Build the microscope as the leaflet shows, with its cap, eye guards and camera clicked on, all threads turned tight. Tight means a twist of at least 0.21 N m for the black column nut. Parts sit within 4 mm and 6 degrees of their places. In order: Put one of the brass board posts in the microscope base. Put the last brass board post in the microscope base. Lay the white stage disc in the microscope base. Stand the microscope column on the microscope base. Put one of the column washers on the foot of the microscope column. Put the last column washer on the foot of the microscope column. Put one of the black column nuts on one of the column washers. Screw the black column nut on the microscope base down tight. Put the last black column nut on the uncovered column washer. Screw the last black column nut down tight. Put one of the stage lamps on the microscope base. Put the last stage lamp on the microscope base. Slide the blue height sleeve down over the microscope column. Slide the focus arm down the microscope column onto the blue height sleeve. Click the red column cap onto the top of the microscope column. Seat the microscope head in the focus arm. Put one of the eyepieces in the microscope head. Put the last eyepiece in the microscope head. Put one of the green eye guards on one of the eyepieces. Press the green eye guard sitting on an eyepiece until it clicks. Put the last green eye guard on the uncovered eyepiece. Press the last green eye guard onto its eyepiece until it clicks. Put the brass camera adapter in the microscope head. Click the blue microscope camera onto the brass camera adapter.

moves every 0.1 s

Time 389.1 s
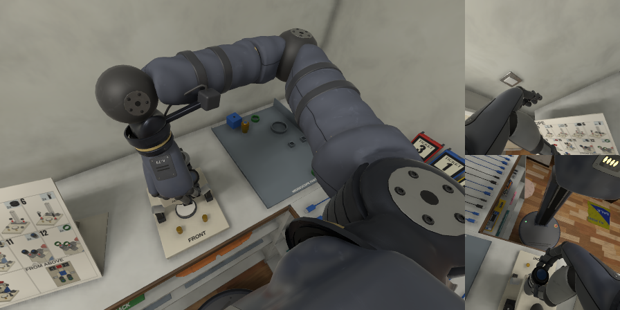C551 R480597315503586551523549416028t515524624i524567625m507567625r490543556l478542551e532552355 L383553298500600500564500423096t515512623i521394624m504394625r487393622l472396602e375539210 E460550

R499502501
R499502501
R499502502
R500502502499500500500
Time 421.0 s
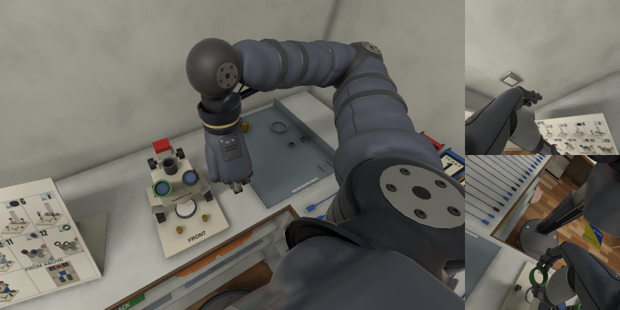C551 R500592317484589543535546418030t515524624i524569626m506568625r490543556l478541551e560556354 L383553298500600500564500423096t515512623i521394624m504394625r487393622l472396602e375539210 E460550

R456493484507496503500
R460505490505496502500e451497503
R470512496
R482511500501499501500
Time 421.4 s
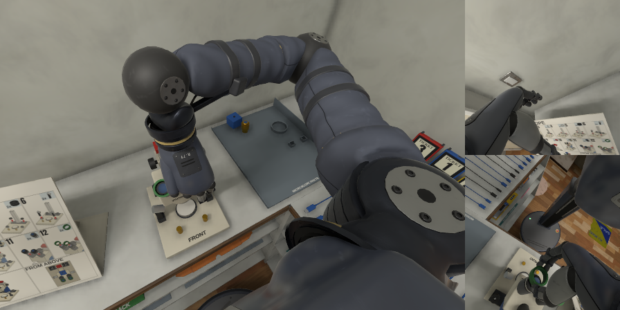C551 R483592313480585548538552424030t515524624i524569626m506568625r490543556l478541551e539554356 L384553298500600500564500423096t515512623i521394624m504394625r487393622l472396602e375539210 E460550

R493506501
hold
hold
hold
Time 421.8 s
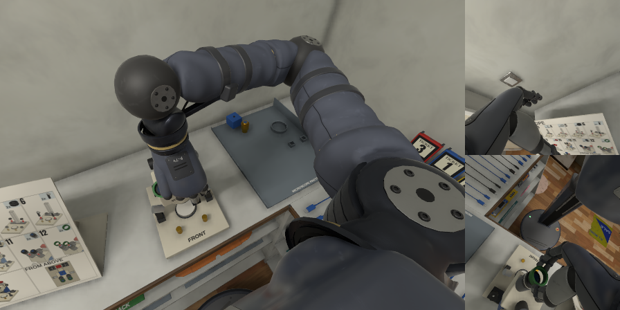C551 R481593313479585549538553424030t515524624i524569626m506568625r490543556l478541551e537555356 L383553298500600500564500423096t515512623i521394624m504394625r487393622l472396602e374539210 E460550

R500501500
R499503501500501500500
R499504502501502500500
R499504502
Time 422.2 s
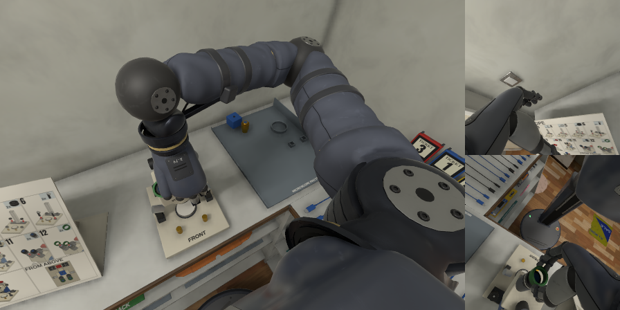C551 R481594314480585549537553424030t515524624i524569626m506568625r490543556l478541551e537555356 L383553298500600500564500423096t515512623i521394624m504394625r487393622l472396602e375539210 E460550

R499504502500501500500
R499505502
R499504502
hold
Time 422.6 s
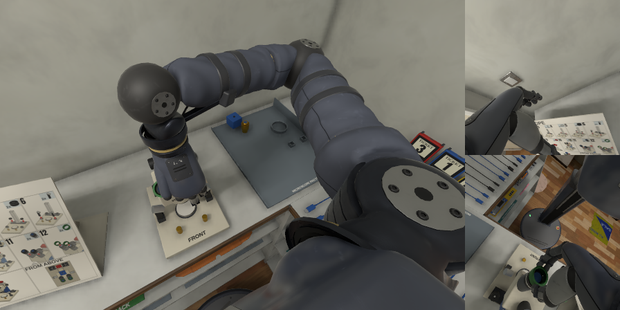C551 R480596315480585550536553424030t515524624i524569626m506568625r490543556l478541551e537556356 L383553298500600500564500423096t515512623i521394624m504394625r487393622l472396602e375539210 E460550

hold
hold
Rt502521494i498488496m500491497
Rt501507499i499496499m500497499
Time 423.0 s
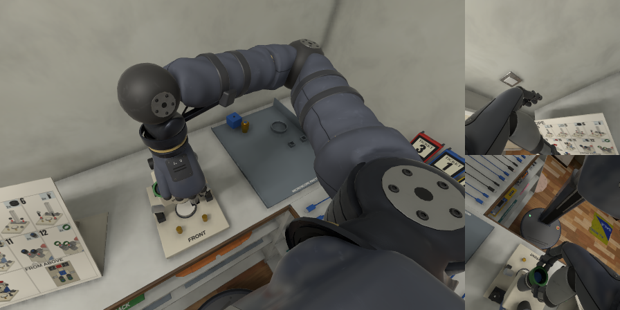C551 R480596315480585550536553424030t515524624i524569625m506568625r490543556l478541551e537556356 L383553298500600500564500423096t515512623i521394624m504394625r487393622l472396602e375539210 E460550

Rt500499500i500501500m500501500
Rt500498500i500502500m500502500
Rt500497500i500503500m500503500
hold
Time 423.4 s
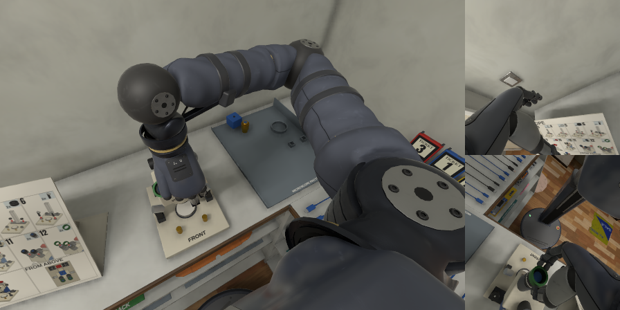C551 R480596315480585550536553424036t515520624i524572625m506571625r490543556l478541551e537556356 L383553298500600500564500423096t515512623i521394624m504394625r487393622l472396602e375539210 E460550

R500499500i500502500m500502500
R502495499r500499502l500499501
R503492498499499501500t500501500r500498504l500499503
R503491498498498502500r500497505l500499503
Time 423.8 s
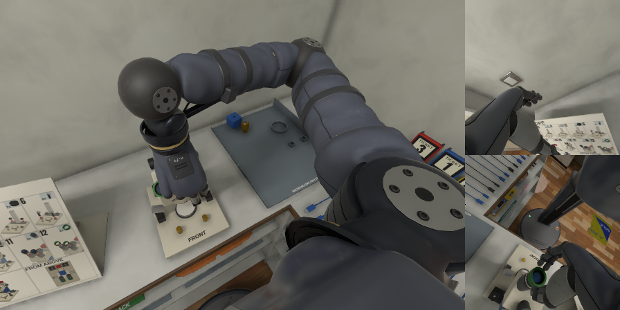C551 R481594314479585549537553423038t515520624i524573625m506572625r490541559l478540553e538556356 L383553298500600500564500423096t515512623i521394624m504394625r487393622l472396602e375539210 E460550

R502491498498498502500i500499500r500499506l501499506
R502494499
R501498500499500500500r500500504l501499504
R500500500l500500502
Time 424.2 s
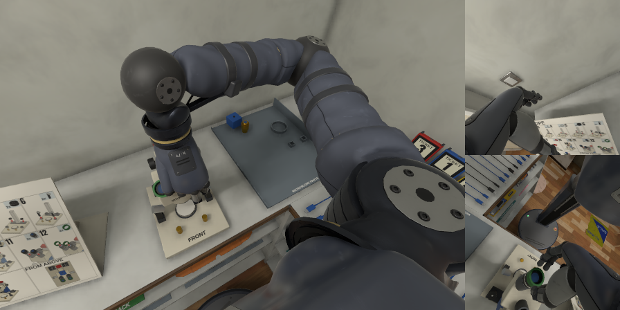C551 R481592314477586547537552423037t515520624i524572625m506572625r490540565l479539559e539555356 L383553298500600500564500423096t515512623i521394624m504394625r487393622l472396602e375539210 E460550

Rt500504500i500496500m500496500r500500502l500500501
Rt500510500i500495500m500495500
Rt500507500i500495500m500495500
Rt500504500i500495500m500495500
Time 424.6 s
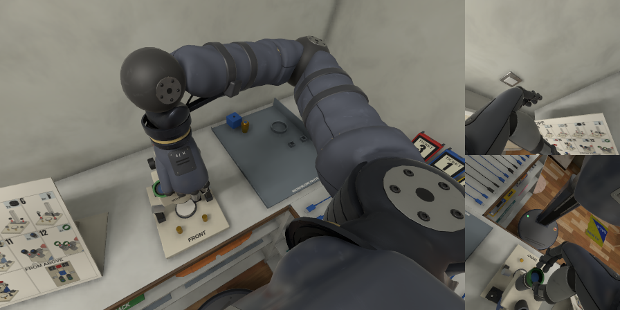C551 R481592314478586547537552423024t515528624i524567625m506567625r490540566l479539559e539555356 L383553298500600500564500423096t515512623i521394624m504394625r487393622l472396602e375539210 E460550

Ri500497500m500498500
Rt500507498i500496499m500497499r500500499
Rt500502500i500498500m500498500r500499500
Rt500506498i499496499m500496499r500500499
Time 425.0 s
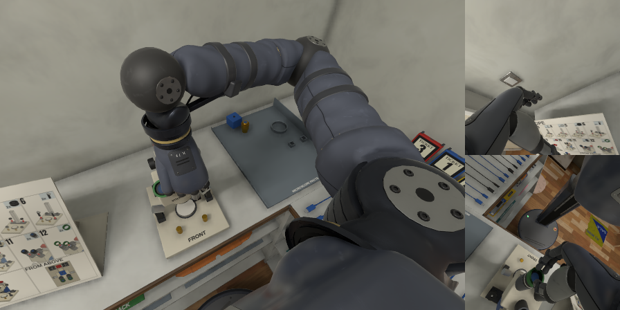C551 R481592314478586547537552423017t515532624i524563625m506563625r490540566l479539559e539555356 L383553298500600500564500423096t515512623i521394624m504394625r487393622l472396602e375539210 E460550

Rt501514495i499492497m500492497r500500497l500500498
Rt500502500i500499500m500499500r499500500l501500500
Rt501506499i500497500m500497499r500500499l500500499
Rt499493502i500504501m500502501r500500502l500500501
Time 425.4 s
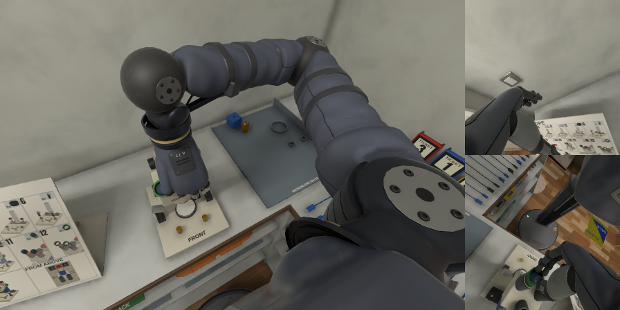C551 R481592314478586547537552423004t516539622i523559624m506559624r490540564l479539558e539555356 L383553298500600500564500423096t515512623i521394624m504394625r487393622l472396602e375539210 E460550

Rt499492502i501503501m500503501l500500501
Rm500504502
hold
hold
R499502501
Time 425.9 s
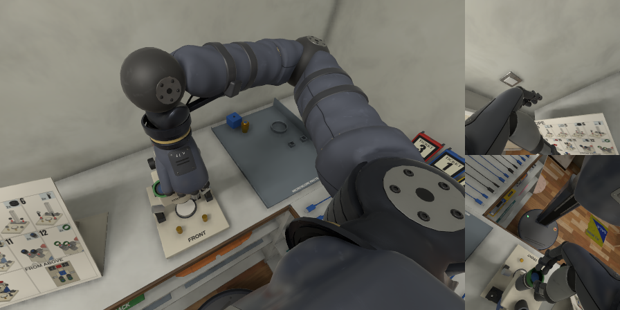C551 R481592314478586547537552423017t515531624i524562625m506563625r490540566l479539559e539555356 L383553298500600500564500423096t515512623i521394624m504394625r487393622l472396602e375539210 E460550

R498505502
R497506503
R497505503
R496506504i499501500
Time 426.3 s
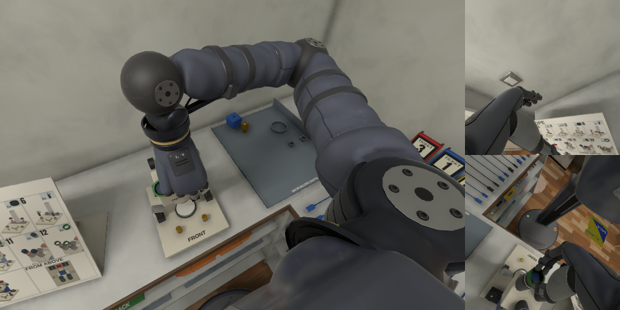C551 R480594315478586546537552423016t515531624i524562625m506562625r490540566l479539560e539556356 L383553298500600500564500423096t515512623i521394624m504394625r487393622l472396602e374539210 E460550

R496507505
R495507506
R495508506i500502501
R495509507t500503499i500501500m501500500
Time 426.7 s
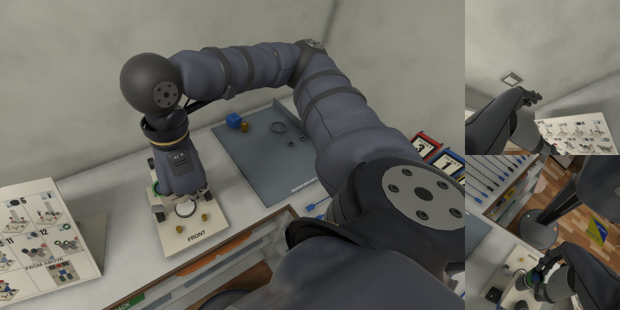C550 R480594315478586547537552423016t515530624i523561624m506561624r490540566l479539560e538557357 L383553298500600500564500423096t515512623i521394624m504394625r487393622l472396602e374539211 E460550

Rt501507498i500499500m500498500r500500498l500500498
R494509508t501512497i499497500m500497499r500500497l501500497
Rt501514496i499496500m499496499r500500497
R494509508t501515496i499496499m500496499r500500497l501501497
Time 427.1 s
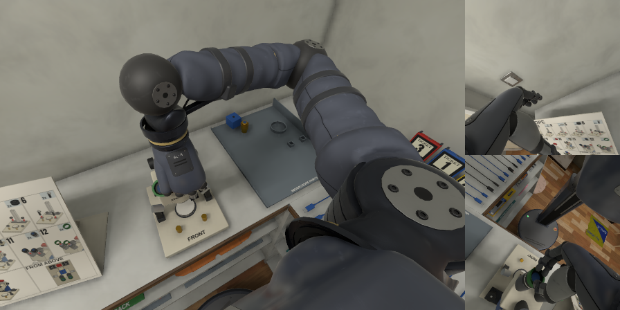C550 R480594315478586546537551423013t515531624i524561624m506558623r490540563l479539557e538557357 L383553298500600500564500423096t515512623i521394624m504394625r487393622l472396602e374539211 E460550

R494510508t501512496i499496499m500499499r500500497
Rt501509498i499498500m500501501r500500497l500500498
R494511508t501507498i499498500m500503501r500500497l500500498
Rt501506498l500500498
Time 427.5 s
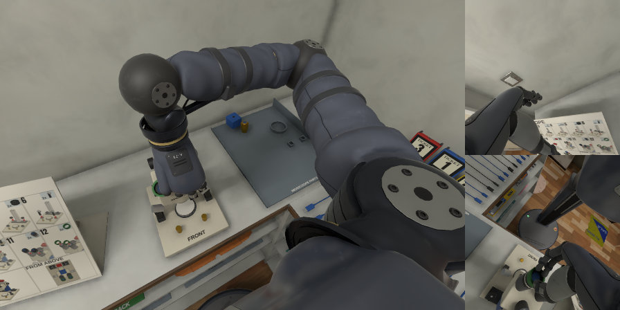C550 R480594315478586547537552423013t515532624i524561624m506558624r490540560l479540554e538557357 L383553298500600500564500423096t515512623i521394624m504394625r487393622l472396602e374539211 E460550

Rt501505499i499499501r500501498l500501498
Rt501506499
R494510509t501510497i499498500m500499500l500501499
R498501504500500500500t501510497m500499500r499501499l500501499
R500497502t501509498
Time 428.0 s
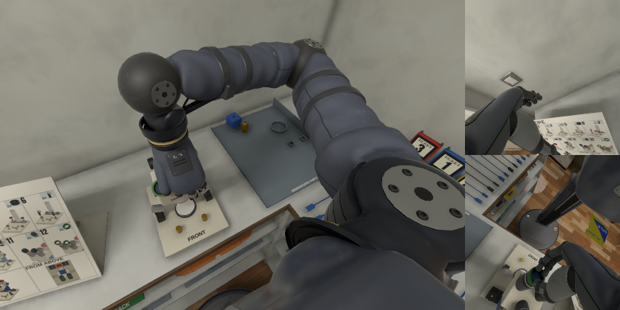C551 R480594315478586547537552423009t515535623i523560624m506558623r490541557l478542552e538556356 L383553298500600500564500423096t515512623i521394624m504394625r487393622l472396602e374539210 E460550

R503492499i500499500m500501500
R507485495t500499500i501504501m500505501r500500502l501499501
R509479495t500486502i501512502m500513502r501498503l501498505
R510477509499503501500t499479502i500516501m500517501r500499506l501498507e518479499
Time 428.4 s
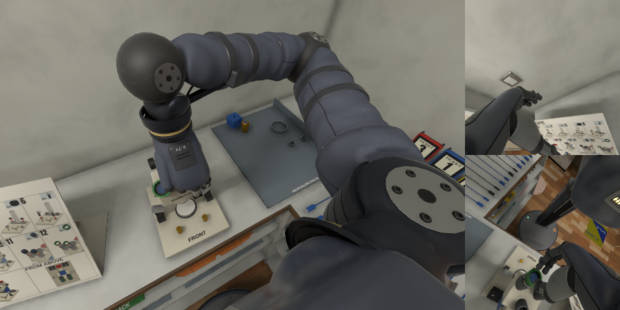C551 R483587314478586547537552423022t515530624i524567625m506567625r490540560l479540555e539553356 L383553298500600500564500423096t515512623i521394624m504394625r487393622l472396602e374539210 E460550

R510476527498506500500t500483502i500513501m500514501e532478499
R511476540496511500500t500490500i500507500r500500503l500499504
R513479544495515500500r500500502l500500502
R514487544494517501500r500500502l500500501
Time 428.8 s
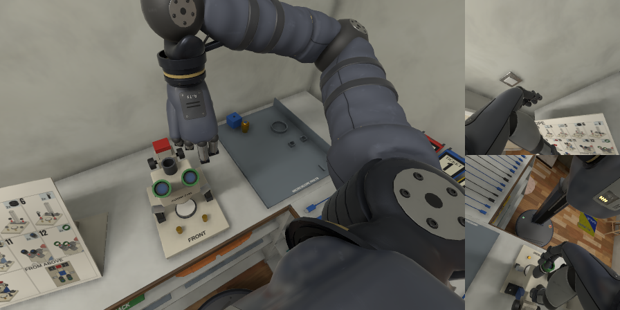C551 R488578330486589544522546414046t515517624i524577625m506577625r490540564l479539560e553547355 L383553298500600500564500423096t515512623i521394624m504394625r487393622l472396602e375539209 E460550

R514496543494517501500r500500502
R512507540495517502500
R510515537495517502500
R509520534495517502500
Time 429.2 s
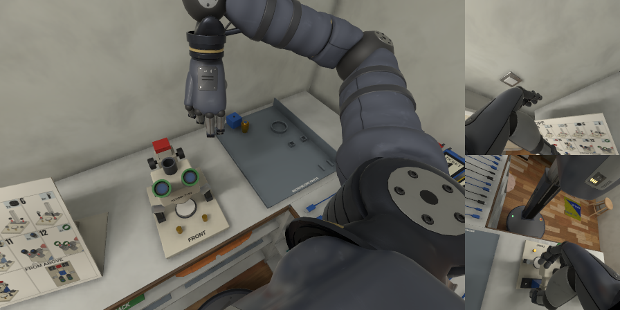C551 R494581346494592538498538408046t515516624i524577625m506577625r490540566l479539560e566552352 L383553298500600500564500423096t515512623i521394624m504394625r487393622l472396602e375539210 E460550

R509522532495518503500
R509522530496518503500
R510522529496517504500e521506492
R509521528496517504500e519505492
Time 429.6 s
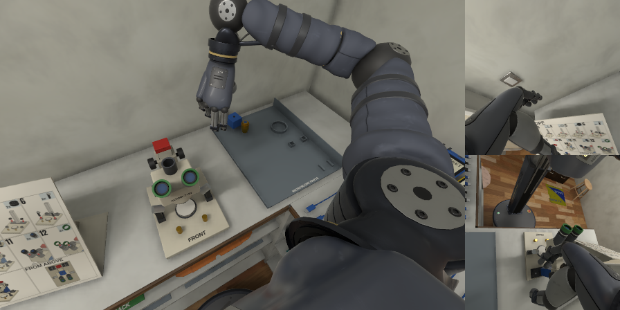C551 R498591359498594533472531409046t515516624i524577625m506577625r490540566l479539560e574555349 L383553298500600500564500423096t515512623i521394624m504394625r487393622l472396602e375539210 E460550

R509521529496517504500e515507493
R509521529496517505500
R509521529496518505500
R510521528497518505500
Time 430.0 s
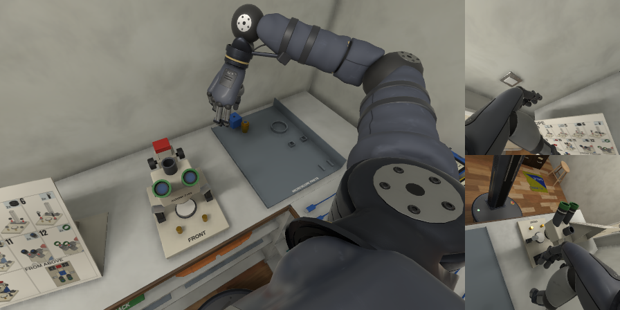C551 R502600371500596527448523418046t515516624i524577625m506577625r490540566l479539560e580558346 L383553298500600500564500423096t515512623i521394624m504394625r487393622l472396602e375539210 E460550

R510522528498517505500
R510522529498517506500
R509522530498517506500
R510522531499517506500
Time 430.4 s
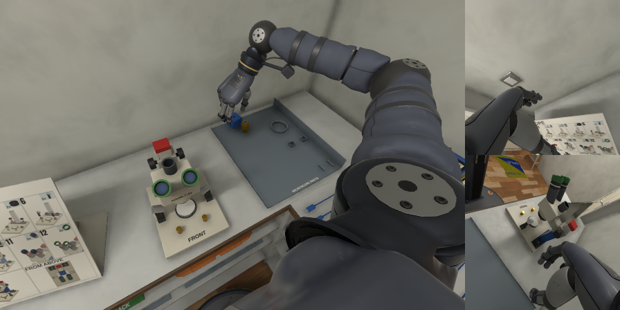C551 R506610384498597524427515433046t515516624i524577625m506577625r490540566l479539560e584561344 L383553298500600500564500423096t515512623i521394624m504394625r487393622l472396602e375539210 E460550

R510523531499517506500
R511524532499517506500
R511526533500517506500
R512528536500517506500
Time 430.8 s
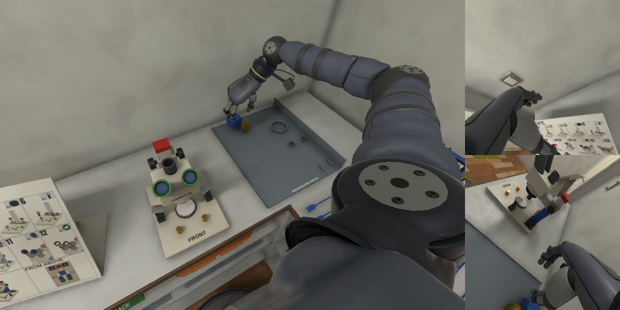C551 R511620398495597523412507454046t515516624i524577625m506577625r490540566l479539560e585563343 L383553298500600500564500423096t515512623i521394624m504394625r487393622l472396602e375539210 E460550

R513531538501517506500
R513534538501514505500
R512534535501511504500
R509529527e482513506
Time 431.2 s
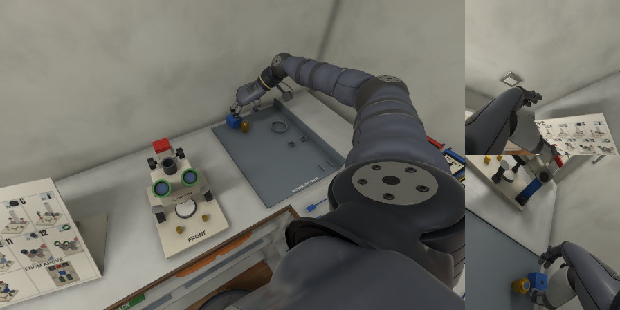C551 R516634413493597524404500472046t515516624i524577625m506577625r490540566l479539560e580569345 L383553298500600500564500423096t515512623i521394624m504394625r487393622l472396602e374539210 E460550

R506522518e483509506
R502511509501500500500
hold
hold
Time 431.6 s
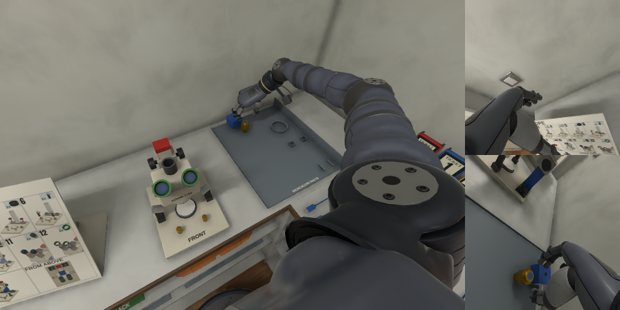C551 R517639417493597525404500472046t515516624i524577625m506577625r490540566l479539560e576572347 L383553298500600500564500423096t515512623i521394624m504394625r487393622l472396602e375539210 E460550

hold
R499509500
R498518500
R498523500
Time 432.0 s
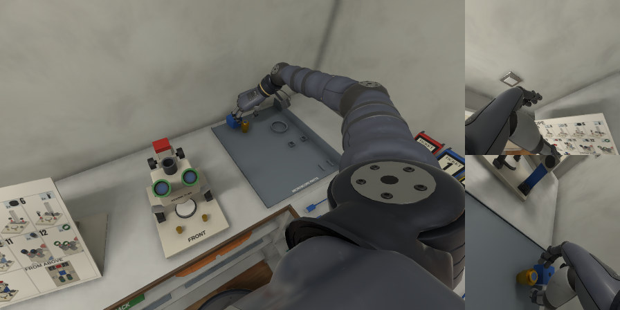C551 R517643417493597525404500472046t515516624i524577625m506577625r490540566l479539560e574574347 L383553298500600500564500423096t515512623i521394624m504394625r487393622l472396602e375539210 E460550

R499522500
R499518499
R500513500
hold
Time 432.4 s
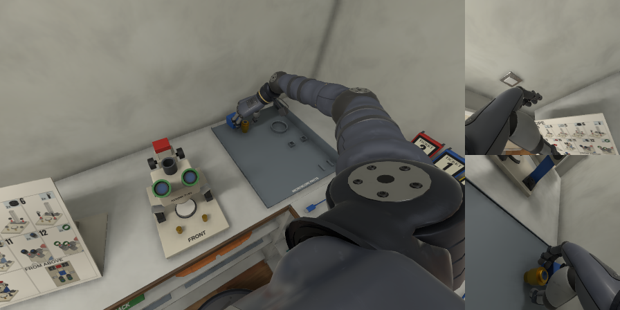C551 R516651417493597525404500472046t515516624i524577625m506577625r490540566l479539560e571578347 L383553298500600500564500423096t515512623i521394624m504394625r487393622l472396602e375539210 E460550

R500502500
hold
Rt500508500i500492500m500491500
Rt500512500i500488500m500488500
Rt500511500i500488500m500487500
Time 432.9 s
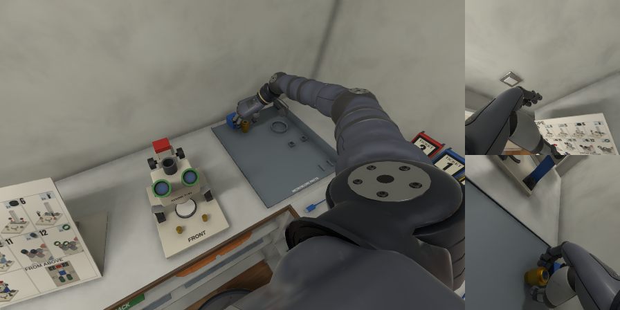C551 R516651417493597525404500472033t515523624i524570626m506570626r490540566l479539560e571578347 L383553298500600500564500423096t515512623i521394624m504394625r487393622l472396602e375539210 E460550

Rt500510500i500489500
Rt500504499i499498499m500498498
Rt502516495i499494497m500494496r500501498l500500498
Rt503527491i498490496m500489495r500500497l501500497
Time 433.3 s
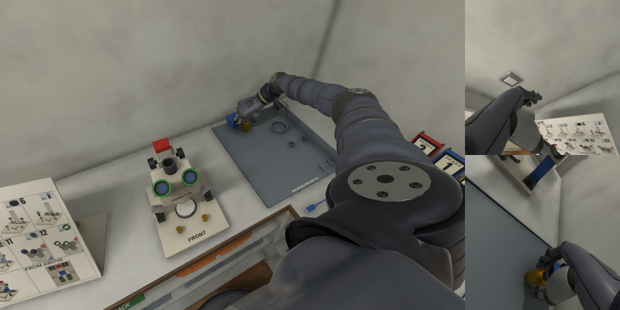C551 R517651417493597525404501472028t515524624i524567625m506567625r490540565l479539559e571578347 L383553298500600500564500423096t515512623i521394624m504394625r487393622l472396602e375539210 E460550

Rt503528490i498487496m500488495r500500497
Rt503528491i498485496m499486495r500500497l501501497
Rt503527491r500500497
R500497499r500500497l500500498
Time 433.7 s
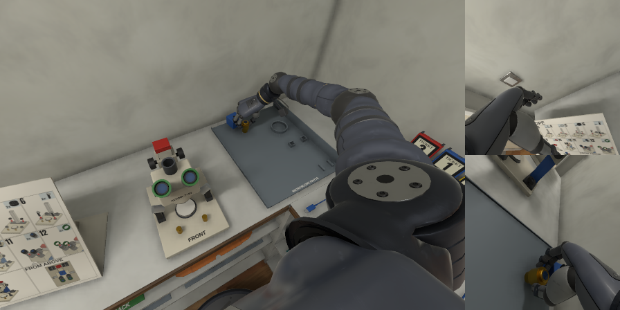C551 R517651417493597525404500472026t515526624i524566625m506566625r490540561l479540555e571578347 L383553298500600500564500423096t515512623i521394624m504394625r487393622l472396602e375539210 E460550

R500492499r500500497l500500498
R500487500
R499485500r500501497l500501498
R500485500
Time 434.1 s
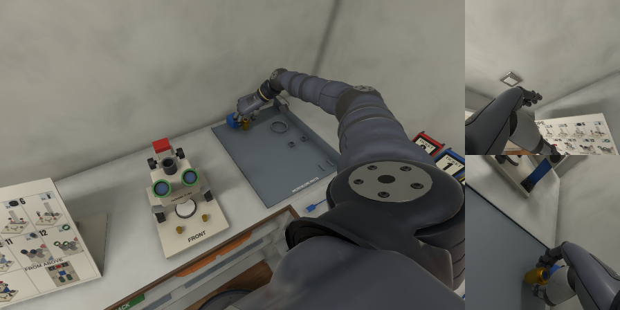C551 R516647417493597525404501472026t515526624i524566626m506566625r490540558l479540553e573576347 L383553298500600500564500423096t515512623i521394624m504394625r487393622l472396602e375539210 E460550

R500486500
R500491500r499501499l500501499
hold
hold
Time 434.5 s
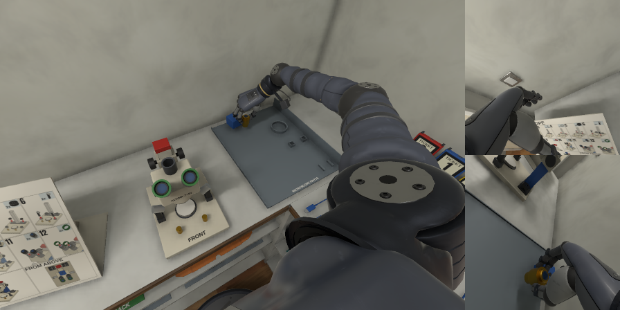C551 R516643417493597525404501472026t515526624i524566626m506566625r490542557l478541552e574574347 L383553298500600500564500423096t515512623i521394624m504394625r487393622l472396602e375539210 E460550

R500499500r500502499l500500499
hold
R497495494
R491487484e515489496
R485479473e521482495
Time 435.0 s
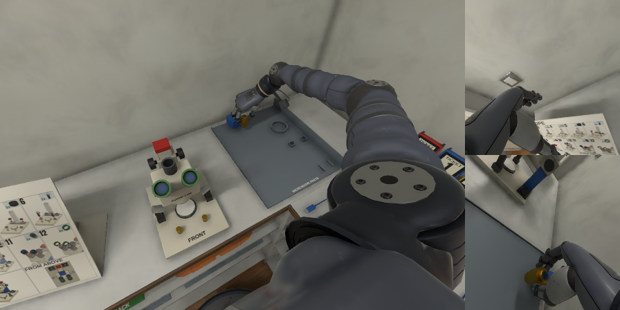C551 R514640412493597525404501472026t515526624i524566626m506566625r490543556l478541551e577572346 L383553298500600500564500423096t515512623i521394624m504394625r487393622l472396602e375539209 E460550

R479472465500500501500
R476469460
R475468459
R475468459499500500500
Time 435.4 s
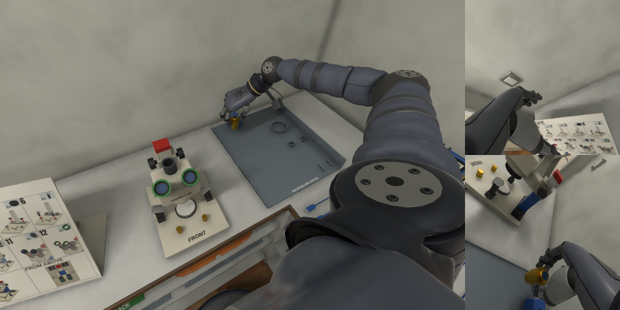C551 R504627396493596525404500472026t515526624i524566626m506566625r490543556l478541551e586565342 L383553298500600500564500423096t515512623i521394624m504394625r487393622l472396602e375539210 E460550

R475469460
R475469460
R475468459
R475468459
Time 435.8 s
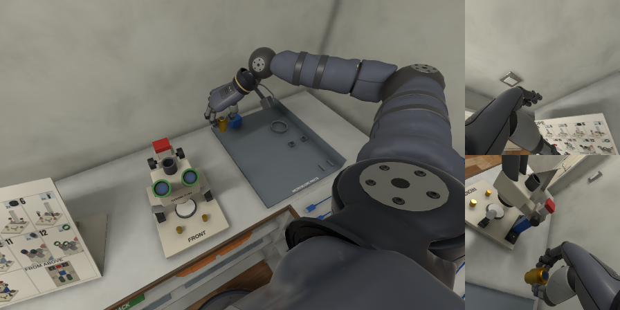C551 R493613379493597525404501472026t515526624i524566626m506566625r490543556l478541551e589561341 L383553298500600500564500423096t515512623i521394624m504394625r487393622l472396602e375539210 E460550

R475469459499500500500
R475469459
R475468460e488493508
R475468460
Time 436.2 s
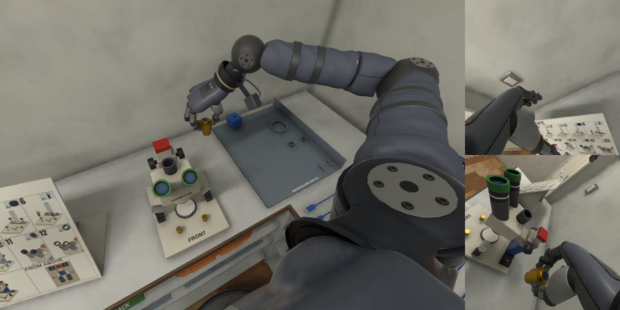C551 R483600362493597525404501472026t515526624i524566626m506566625r490543556l478541551e586559343 L383553298500600500564500423096t515512623i521394624m504394625r487393622l472396602e375539210 E460550

R475469459499500500500
R475470459
R475469459
R475477459
